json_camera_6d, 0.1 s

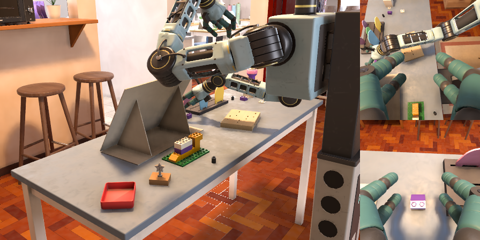R 34 -84 1689, -63 45 63, 57 -28 77, 61, tips 19 -39 131, 19 39 131, -19 39 131, -19 -38 131. L 157 -323 1285, 48 49 72, 75 21 -63, 44, tips 19 30 131, 19 -30 131, -19 -30 131, -19 30 131. Base. Camera 1353, -1 -94 -33
{"right": {"position": [0.034, -0.084, 1.689], "rotation": [-0.524, -0.848, 0.082, 0.572, -0.279, 0.772], "gripper": 0.061, "thumb": [0.019, -0.039, 0.131], "index": [0.019, 0.039, 0.131], "middle": [-0.019, 0.039, 0.131], "ring": [-0.019, -0.038, 0.131]}, "left": {"position": [0.157, -0.323, 1.285], "rotation": [0.462, -0.845, 0.268, 0.745, 0.206, -0.634], "gripper": 0.044, "thumb": [0.019, 0.030, 0.131], "index": [0.019, -0.030, 0.131], "middle": [-0.019, -0.030, 0.131], "ring": [-0.019, 0.030, 0.131]}, "base": [0.000, 0.000, 0.000]}

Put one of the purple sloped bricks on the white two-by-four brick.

{"right": {"position": [0.032, -0.071, 1.692], "rotation": [-0.525, -0.847, 0.083, 0.572, -0.279, 0.771], "gripper": 0.039, "thumb": [0.019, -0.027, 0.131], "index": [0.019, 0.027, 0.131], "middle": [-0.019, 0.027, 0.131], "ring": [-0.019, -0.026, 0.131]}, "left": {"position": [0.157, -0.323, 1.286], "rotation": [0.462, -0.845, 0.268, 0.745, 0.205, -0.635], "gripper": 0.044, "thumb": [0.019, 0.030, 0.131], "index": [0.019, -0.030, 0.131], "middle": [-0.019, -0.029, 0.132], "ring": [-0.019, 0.029, 0.131]}, "base": [0.000, 0.000, 0.000]}
